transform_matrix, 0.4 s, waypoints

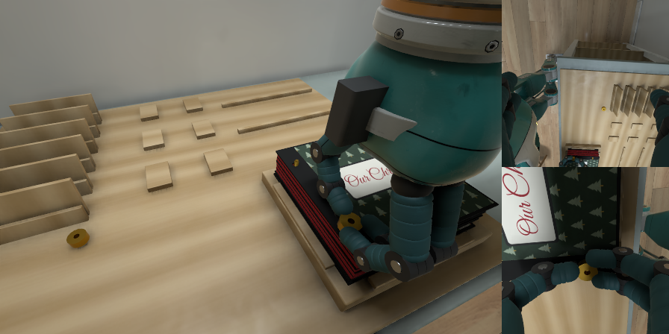R 265 -155 67, 0 1 -100, -100 5 0, 8, tips 0 -14 129, 12 9 130, -12 13 130. L 289 343 354, 1 0 -100, 100 0 1, 126, tips 0 75 145, 12 -74 147, -12 -74 147. Base. Head -22 42. Camera 186 -31 244, 69 -28 -67, -37 -93 0
right matrix: -0.047 -0.999 -0.002 0.265 -0.999 0.047 0.010 -0.155 -0.009 0.003 -1.000 0.067; gripper: 0.008; thumb: 0.000 -0.014 0.129; index: 0.012 0.009 0.130; middle: -0.012 0.013 0.130
left matrix: -0.004 1.000 0.007 0.289 1.000 0.004 0.002 0.343 0.002 0.007 -1.000 0.354; gripper: 0.126; thumb: 0.000 0.075 0.145; index: 0.012 -0.074 0.147; middle: -0.012 -0.074 0.147
base: 0.000 0.000 0.000
head: -0.384 0.734

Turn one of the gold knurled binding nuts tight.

right matrix: -0.825 -0.565 -0.001 0.264 -0.565 0.825 0.012 -0.156 -0.006 0.011 -1.000 0.067; gripper: 0.000; thumb: 0.000 -0.007 0.126; index: 0.012 0.004 0.128; middle: -0.012 0.006 0.127
left matrix: 0.000 1.000 0.009 0.290 1.000 0.000 0.004 0.343 0.004 0.009 -1.000 0.354
head: -0.382 0.733
